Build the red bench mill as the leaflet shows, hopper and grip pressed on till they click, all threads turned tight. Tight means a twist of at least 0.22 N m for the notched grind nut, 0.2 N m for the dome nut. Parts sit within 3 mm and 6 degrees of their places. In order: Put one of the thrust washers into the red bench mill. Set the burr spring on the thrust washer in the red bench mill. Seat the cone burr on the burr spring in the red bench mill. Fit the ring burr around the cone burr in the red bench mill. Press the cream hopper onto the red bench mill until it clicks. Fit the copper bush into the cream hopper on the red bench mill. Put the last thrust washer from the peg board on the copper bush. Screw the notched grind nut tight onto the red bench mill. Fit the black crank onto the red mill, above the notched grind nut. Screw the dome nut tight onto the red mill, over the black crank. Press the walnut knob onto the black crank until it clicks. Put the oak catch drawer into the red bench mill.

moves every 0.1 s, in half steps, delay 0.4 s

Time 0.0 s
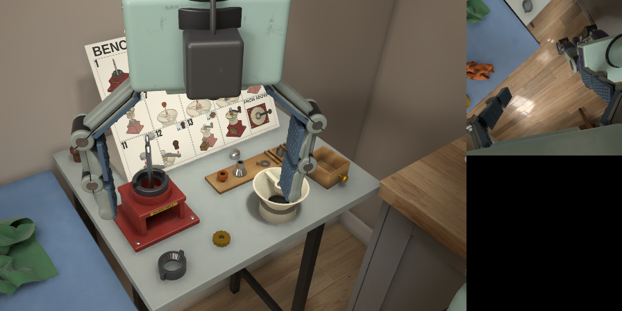C538 R495566321499600500598501518138e583504325

hold
B502501505
B506503517
B512506532
B518509547
B522511558
B525512565
B526513568
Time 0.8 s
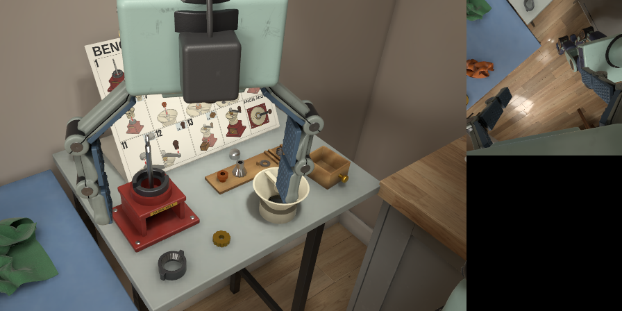C538 R494566319499600500598501521138e582504326

B525513567
B522512561
B518509551
B514507538
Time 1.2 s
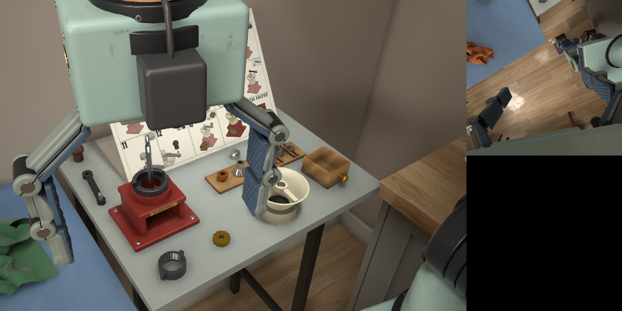C538 R488566311499600500592501539138e574504333

B509504523
hold
hold
hold
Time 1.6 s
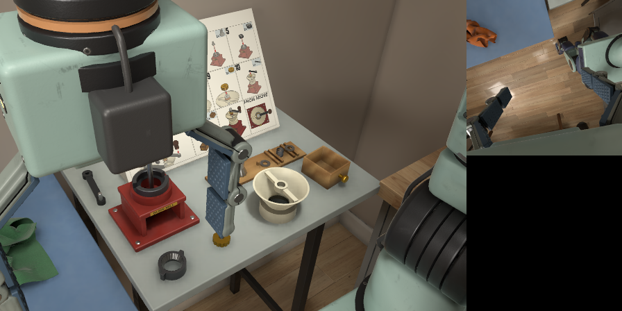C538 R483566302500600500584500554138e564504340

hold
hold
R503506510500498500460
R507512525500494500460
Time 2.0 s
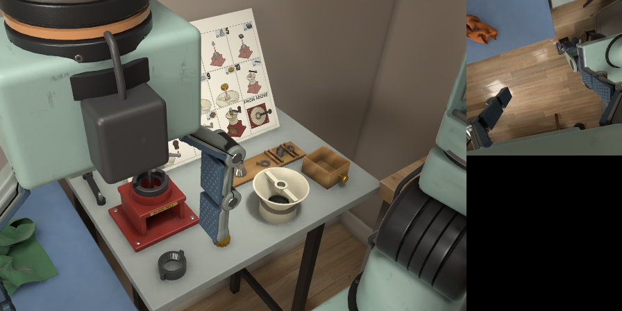C538 R483566301500600499582501557138e561504341

R514524546500488500460
R518534564500484500460
R522542579500480500460
R525546586500478500460
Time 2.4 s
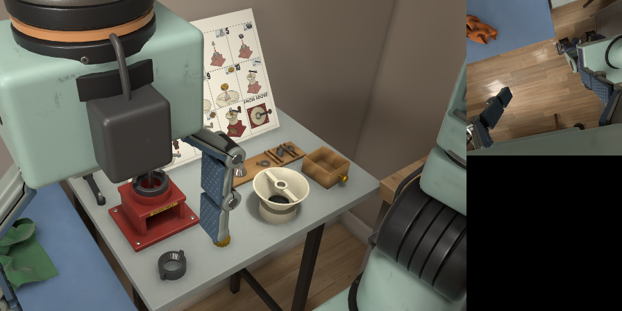C538 R483567303500600499582501558132e562504342

R526546587500478500460
R526546587501478498463e537510538
R523546588501478498500e532512538
R523548588503476500500
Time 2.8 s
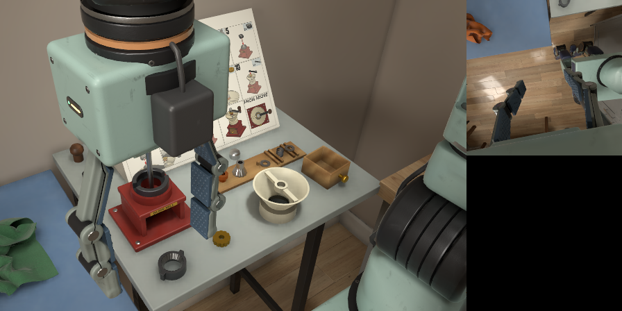C538 R487575318499600499573501568077e569505348

R526548587502478501500
R526546587500478500500
R525546589501478498500
R523546588503478500500e521512525
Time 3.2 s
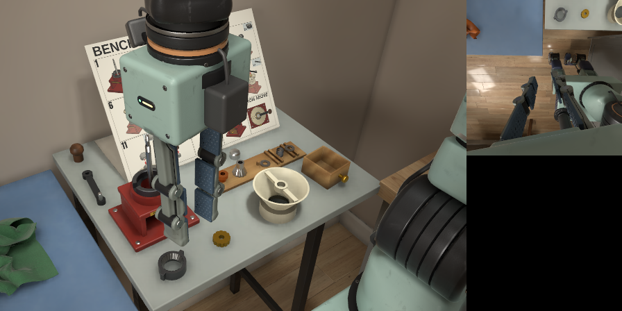C538 R492585337500600499561501580033e577507356

R525546586502476501500e519514528
R523546588502476501500e515512523
R523546588503478500500e510510520
R523546588503478500500e506510519
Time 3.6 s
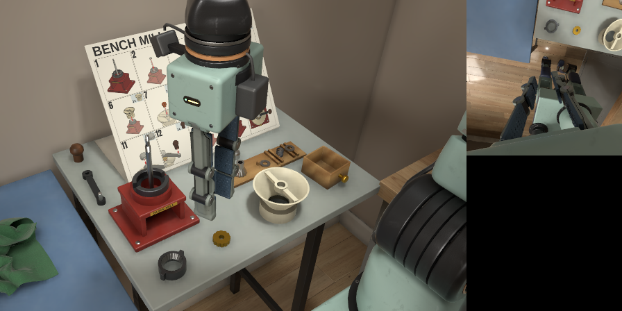C538 R498596357500600499546501589033e584510361

R523548588502478501500e504510522
R523546588502478501500e502510528
R522546589503476500500e500514534
R521546588503478500500e499520539
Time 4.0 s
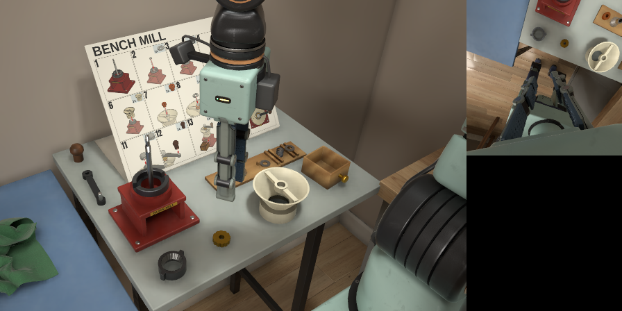C538 R504607377500600499530501595033e588512367

R522546589502478501500e504524547
R522544589502478501500e507530552
R522544589504478501500e508536555
R521546591504478501500
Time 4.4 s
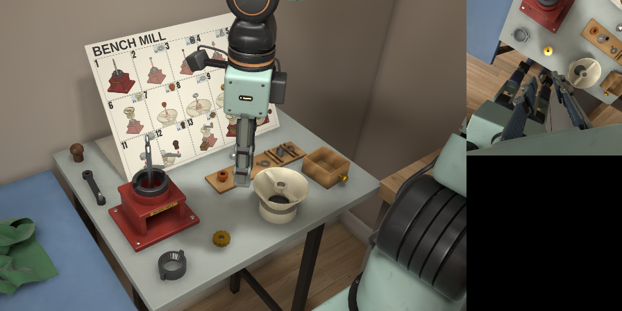C538 R509617396500600499512501599033e588515374

R521546591502478501500
R521546591503478500500
R521544591503478500500
R521544591504478501500
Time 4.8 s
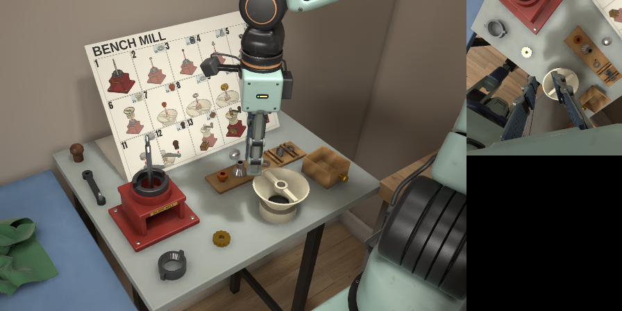C538 R515628416500600499495501600033e590523386

R523546592503478502500
R522546589502478501500
R519546577503482500500
R513544561503486500500
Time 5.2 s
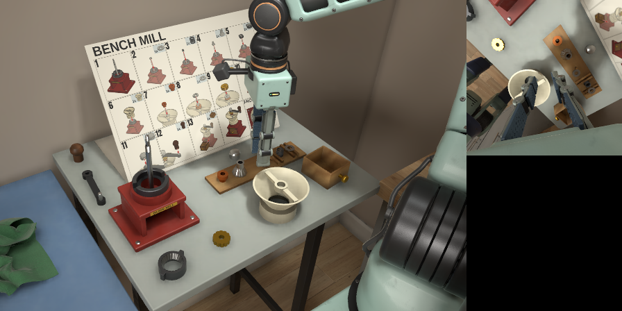C538 R520639435500600498478502598033e592534399

R506536536503492500500
R502528514
R500514503
hold
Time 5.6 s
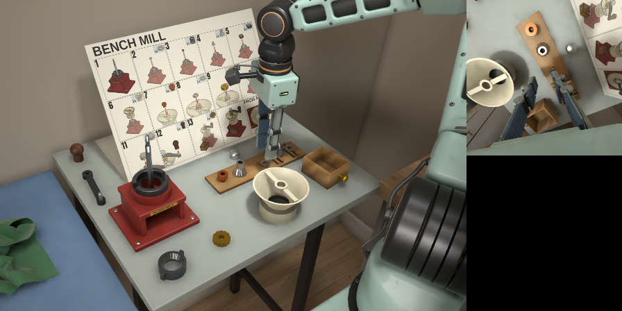C538 R525649453500600499463501593033e594547409

hold
hold
hold
E495509
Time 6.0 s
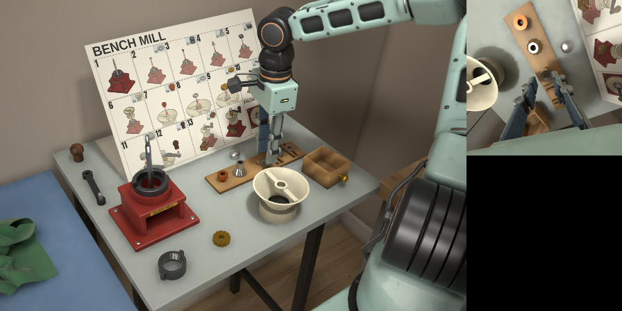C538 R526654456500600500461501592033e593552412

E482532
E464564
E449589
R500500500500498500500 E444598
E452585
E469554
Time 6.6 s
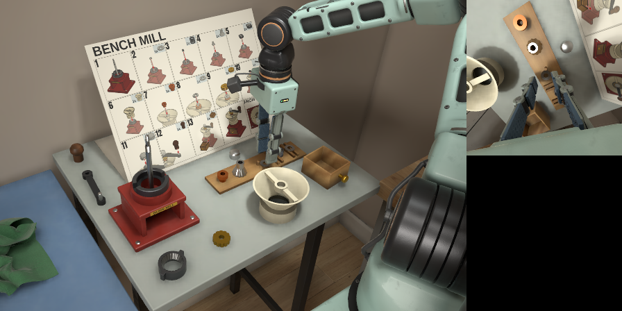C538 R526654456500600500461500592033e593551412

hold
hold
hold
hold
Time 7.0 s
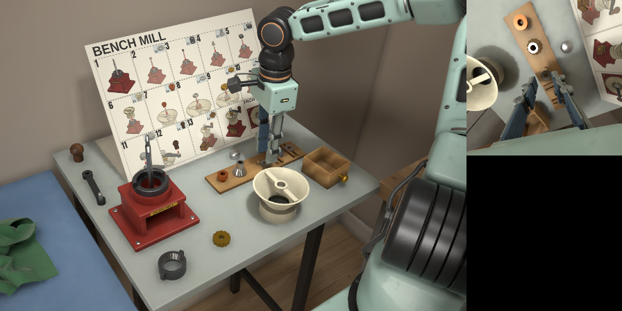C538 R526654456500600500460500592033e593551412

hold
hold
R499506502
R501514504
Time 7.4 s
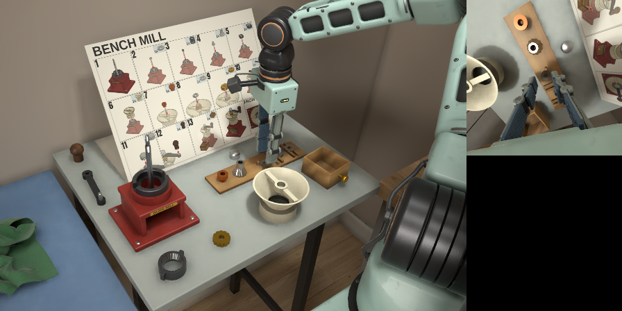C538 R526654456500600500460500592033e593551412

R500522506
R501526504
R499524502
R500518500
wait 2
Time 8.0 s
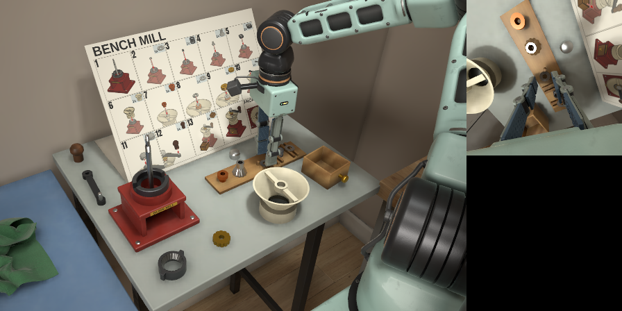C538 R526657457500600500460500592033e593553413

hold
R500502500500500500489
hold
hold
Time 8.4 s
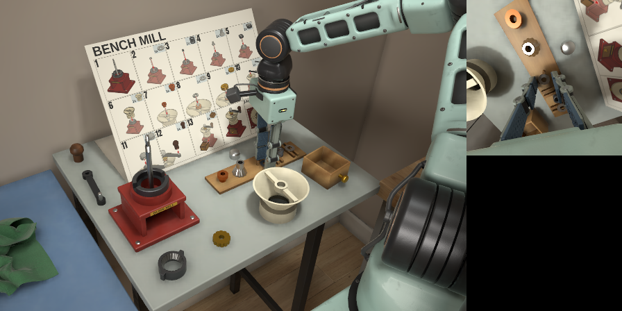C538 R526661458500600500460500592033e593555414

hold
hold
hold
R500494500
R500482500
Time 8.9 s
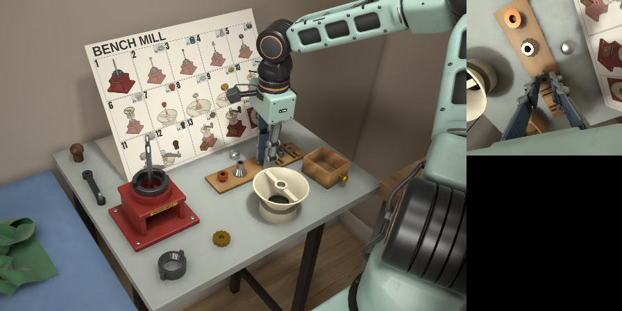C538 R526661458500600500460500592023e593555414

R497468497
R488462492
R471456480500502500500
R453450465
R439444455
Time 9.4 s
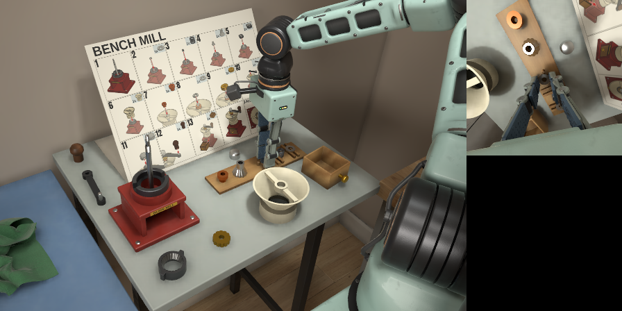C538 R525658457500600500461500592023e593554413

R434442451
R432442450
R432442450498502499500
R432440450
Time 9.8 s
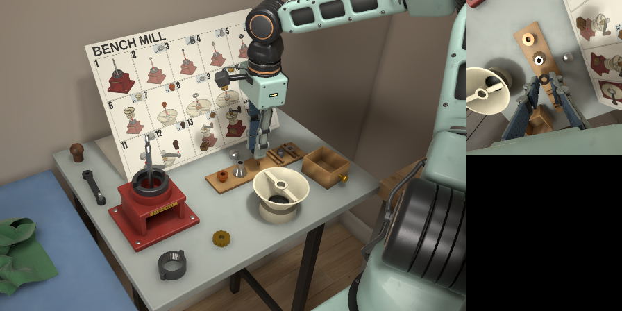C538 R518648452500600500461500592023e590548411

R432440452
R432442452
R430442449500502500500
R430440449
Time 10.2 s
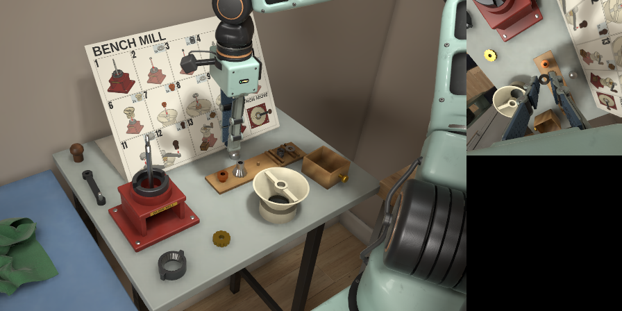C538 R502634440500600500462500593023e581541409

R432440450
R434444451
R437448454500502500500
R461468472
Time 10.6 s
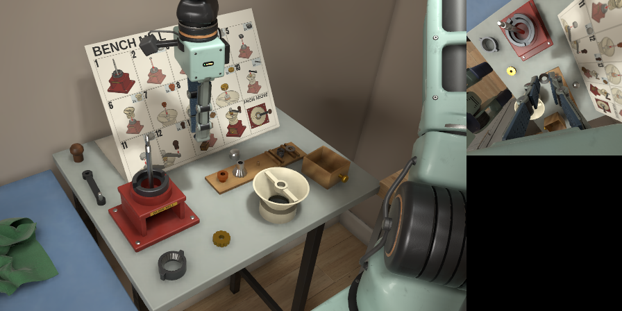C538 R487621429501600500463500593022e571535406

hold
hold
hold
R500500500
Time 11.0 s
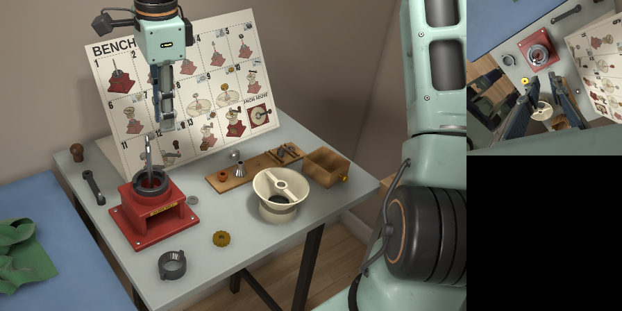C538 R473609419501600500464500593022e560531403

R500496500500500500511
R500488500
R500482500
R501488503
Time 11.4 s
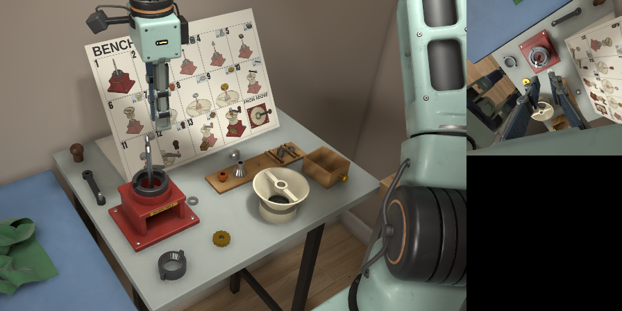C538 R473609419501600500464500593022e558530402

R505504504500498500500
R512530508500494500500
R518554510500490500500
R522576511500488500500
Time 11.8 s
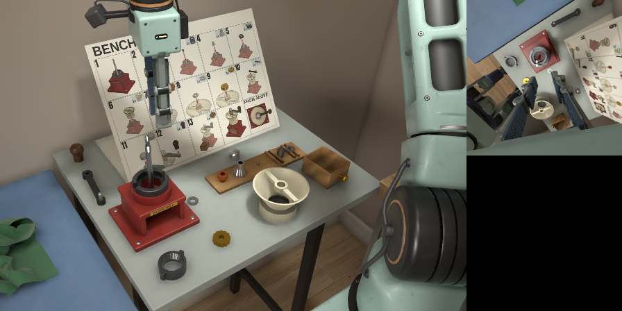C538 R473606418500600500464500593033e558530402

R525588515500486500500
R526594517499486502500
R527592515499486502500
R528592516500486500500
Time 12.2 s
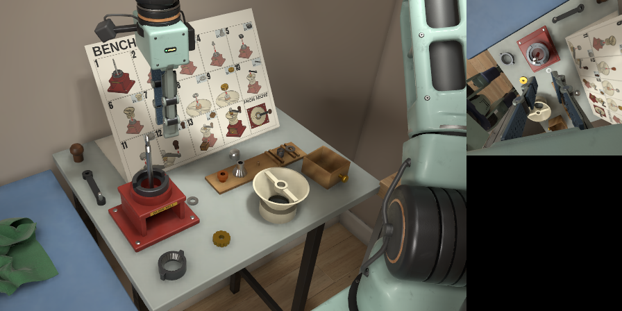C538 R476614420501600500459500591033e560531404

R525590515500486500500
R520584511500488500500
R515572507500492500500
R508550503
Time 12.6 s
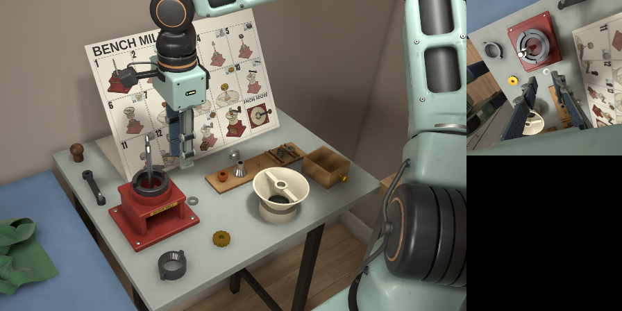C538 R482635424500600500449500586033e564539410

R503528503
R502512501
R500502500
hold
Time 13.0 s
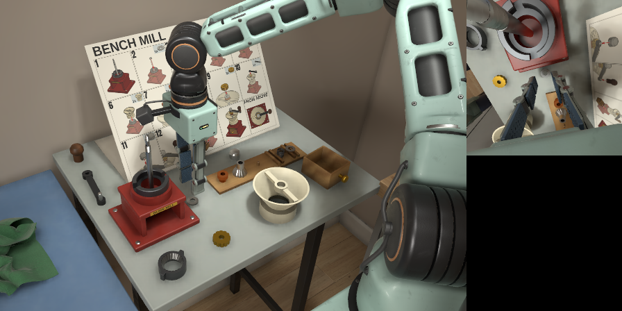C538 R486653426501600499443501582033e565547416

hold
R499508502
R499516502
R499526502
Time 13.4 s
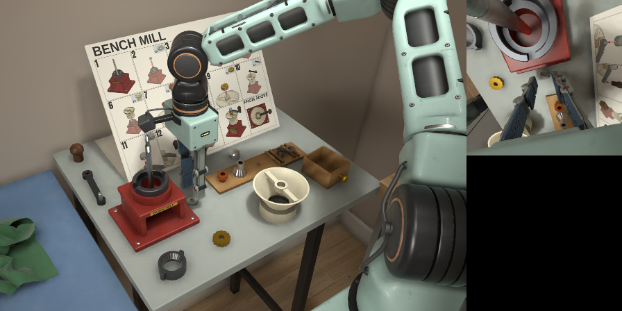C538 R486655427501600500443500582033e565549417

R499530502
R499526502
R500518500
R502510501
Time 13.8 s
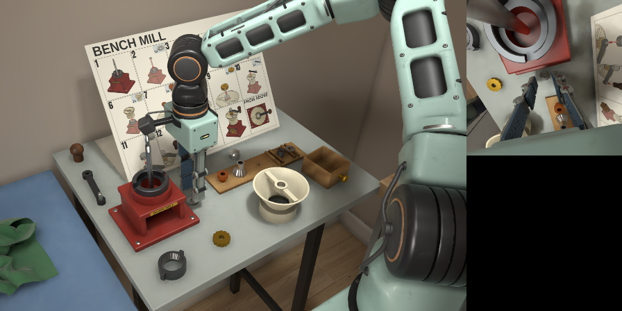C538 R486658427501600500443500582033e564550417

hold
hold
R500502500500500500489
hold
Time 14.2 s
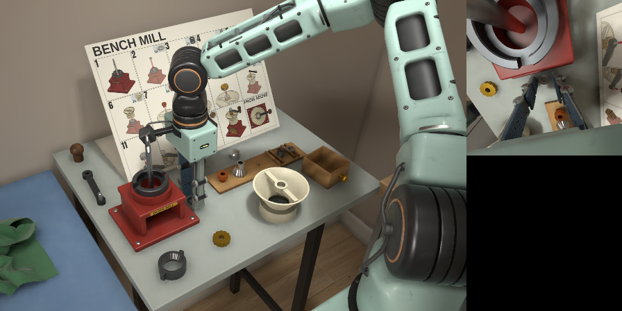C538 R486663427501600500443500582033e563553419

hold
hold
R501494498
R500482500
R501456503
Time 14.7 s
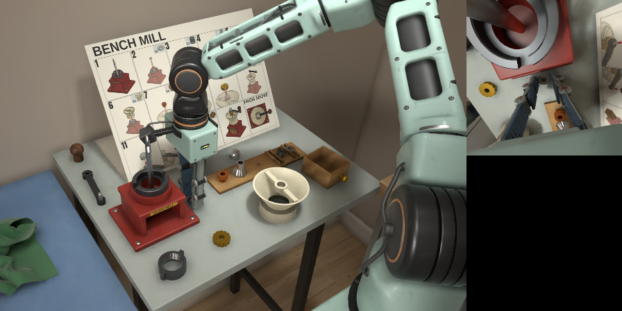C538 R486663427500600500443500582024e563553419

R501428503
R500408500
R500398500
R497394497
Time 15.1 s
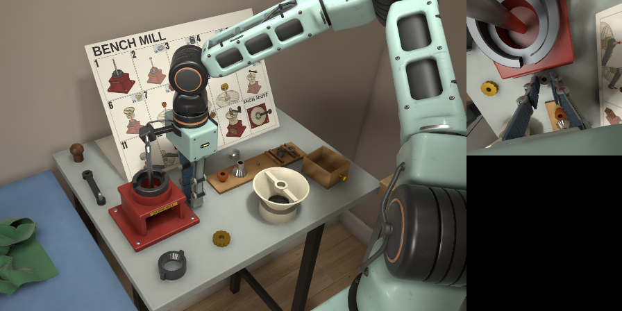C538 R486661427500600500443500582023e564552418

R489392494
R477398486
R462406475500498500500
R448416466
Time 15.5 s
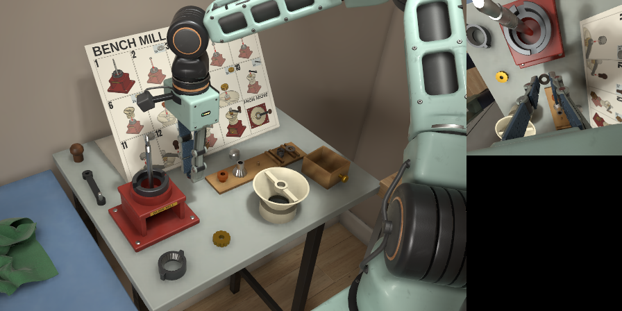C538 R486642427500600500443500582023e568543413

R440426459
R444444460
R456466468500498500500
R470488482
